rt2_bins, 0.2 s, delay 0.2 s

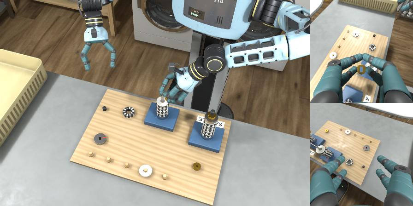R 483 -263 249, 54 38 -75, 57 -82 0, 71, tips 19 -44 131, 19 44 131, -19 44 131, -19 -44 131. L 484 -2 227, 32 -57 -76, -87 -49 -1, 0, tips 19 8 127, 19 -4 125, -19 -17 130, -19 17 130. Camera 1116 266 1111, -53 -26 -81, -44 90 0

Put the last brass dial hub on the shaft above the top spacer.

0 128 128 128 128 128 128 91 128 128 128 128 128 128 128 128 128 128 128 128 121 118 128 127 127 107 238 128 123 126 128 135 126 128 135 125 128 121 125
